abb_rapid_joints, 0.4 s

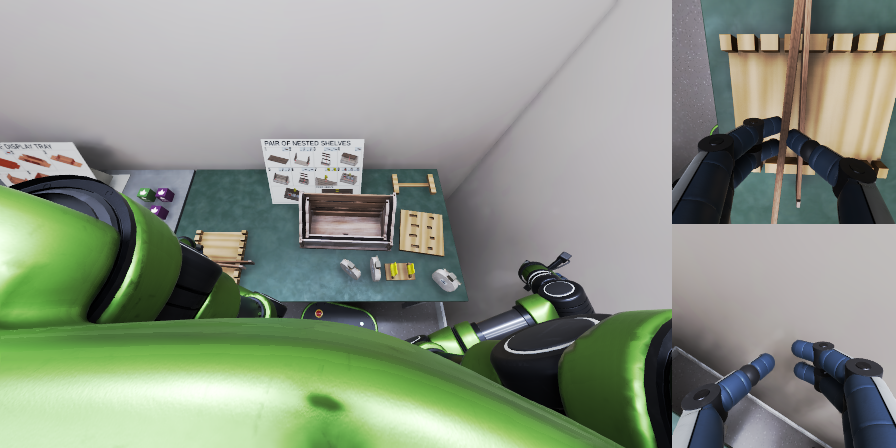R joints 55 -11 126 30 -81 58, 369 -573 271, 34 -72 -61, -66 -64 39, 16, tips 0 -17 145, 12 16 146, -12 16 146. L joints 78 -8 108 33 -84 110, 203 561 118, -7 5 -100, 99 14 -6, 1, tips 0 9 145, 12 -9 147, -12 -9 146. Torso joints 758. Base. Camera 90 13 941, 41 9 -91, 21 -98 0
T_ROB_R: MoveAbsJ [55.2,-11.5,126.2,29.6,-80.8,57.9], vmax, fine, tool0;
T_ROB_R: g_MoveTo 16.1;
T_ROB_R: Set_thumb [0.0,-17.3,145.5];
T_ROB_R: Set_index [11.5,15.6,146.2];
T_ROB_R: Set_middle [-11.5,16.1,146.3];
T_ROB_L: MoveAbsJ [78.1,-8.3,108.2,33.3,-84.1,109.6], vmax, fine, tool0;
T_ROB_L: g_MoveTo 1.0;
T_ROB_L: Set_thumb [0.0,9.4,144.5];
T_ROB_L: Set_index [11.5,-8.6,146.8];
T_ROB_L: Set_middle [-11.5,-8.9,146.1];
Set_torso [757.5];
Set_base [0.0,0.0,0.0];

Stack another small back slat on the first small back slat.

T_ROB_R: g_MoveTo 16.0;
T_ROB_R: Set_thumb [0.0,-16.7,146.1];
T_ROB_R: Set_index [11.5,15.1,146.1];
T_ROB_R: Set_middle [-11.5,15.8,146.2];
T_ROB_L: MoveAbsJ [68.5,-6.0,109.9,28.4,-86.3,87.2], vmax, fine, tool0;
T_ROB_L: g_MoveTo 0.0;
T_ROB_L: Set_thumb [0.0,-9.4,134.8];
T_ROB_L: Set_index [11.5,8.9,138.8];
T_ROB_L: Set_middle [-11.5,5.8,138.8];
